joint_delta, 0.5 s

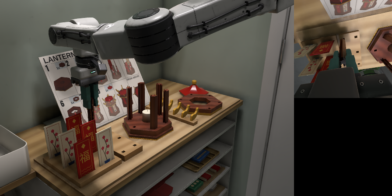R joints -69 72 90 76 -73 -86 -8, 812 243 151, 0 0 -100, -1 -100 0, 17. Torso joints 524. Base. Camera 91 784 527, 62 -69 -38, -75 -66 -1

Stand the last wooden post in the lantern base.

R491533516559467491740483 T499 B500500500
